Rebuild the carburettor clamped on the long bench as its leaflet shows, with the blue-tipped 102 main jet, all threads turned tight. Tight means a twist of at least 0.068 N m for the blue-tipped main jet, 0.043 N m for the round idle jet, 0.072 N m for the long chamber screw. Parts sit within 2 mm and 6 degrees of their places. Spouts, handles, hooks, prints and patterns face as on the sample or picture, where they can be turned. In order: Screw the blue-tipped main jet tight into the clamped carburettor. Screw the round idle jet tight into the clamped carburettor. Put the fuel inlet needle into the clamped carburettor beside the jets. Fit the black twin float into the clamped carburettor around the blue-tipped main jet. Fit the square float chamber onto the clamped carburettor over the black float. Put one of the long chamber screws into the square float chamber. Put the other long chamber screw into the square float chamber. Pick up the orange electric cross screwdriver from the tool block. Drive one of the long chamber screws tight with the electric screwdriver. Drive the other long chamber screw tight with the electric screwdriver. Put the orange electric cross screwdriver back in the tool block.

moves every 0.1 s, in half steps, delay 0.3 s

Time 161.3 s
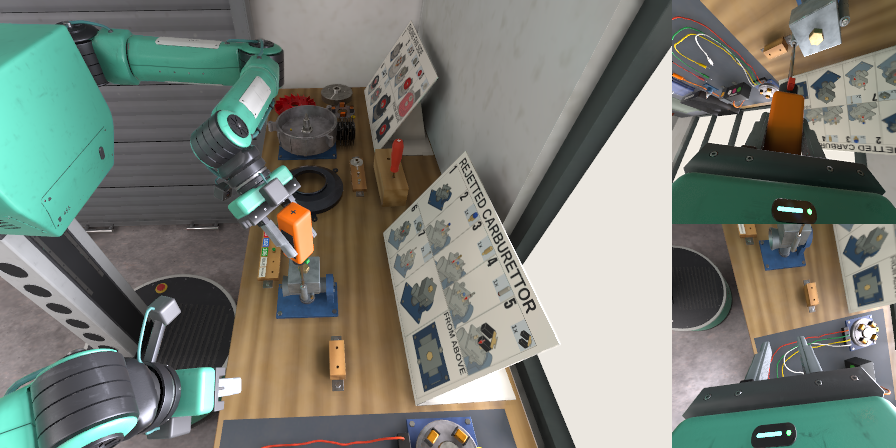C548 R460634292526591533596473499039e364588231 L488620347557571459559499581042e458594461

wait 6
L500518500
hold
hold
L500506500
L500492500e500504503
L500472503
L499454506
L501444527500500497500
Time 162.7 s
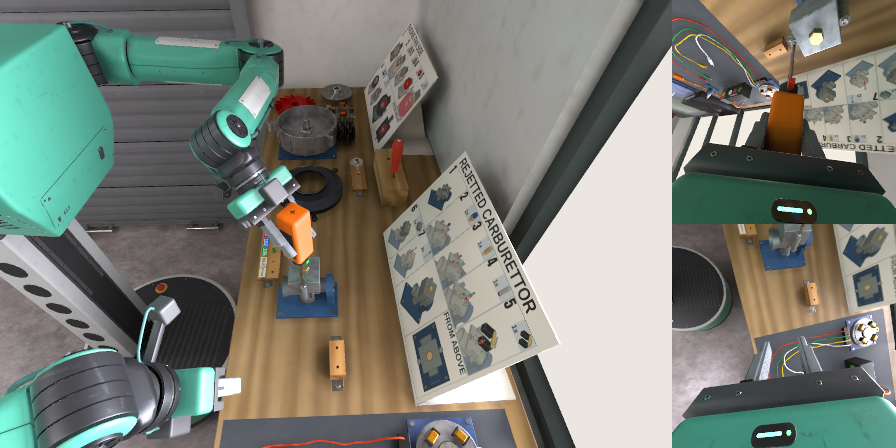C548 R460634292526591533596473499039e364588231 L488620347557571459560499580042e458594461

L501460556500494497500
L513488580499488498500
L519498590498486501500
L518502583498488501500
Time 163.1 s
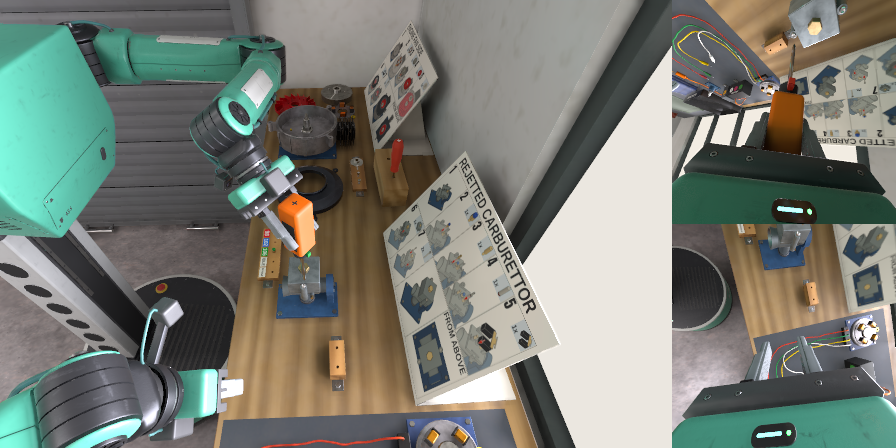C548 R461634291525591534596473499039e364587231 L489615347556572459560499580042e458590462

L512502570500490500500
L511502571502490499500
L514504581502488499500e482512561
L522506595500486500500
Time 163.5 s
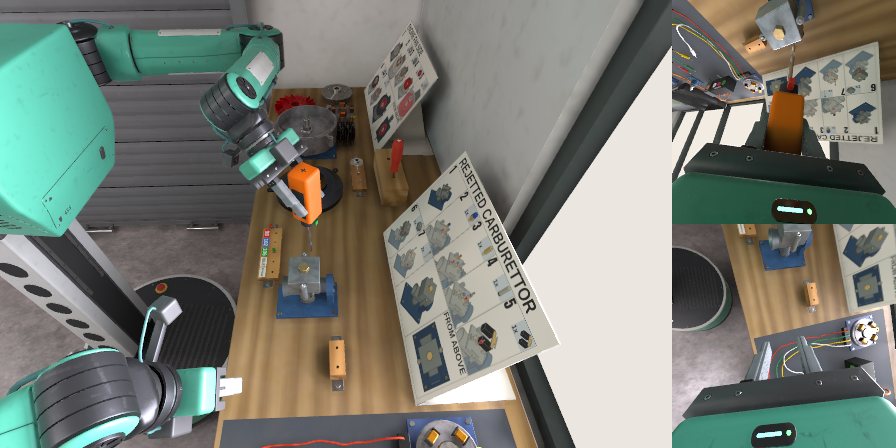C548 R461634292525591533596473499039e364587231 L492613365560571463553499585042e456590477

L528508606500484500500
L534506609500484500500
L536506609500484500500
L540506607500484500500
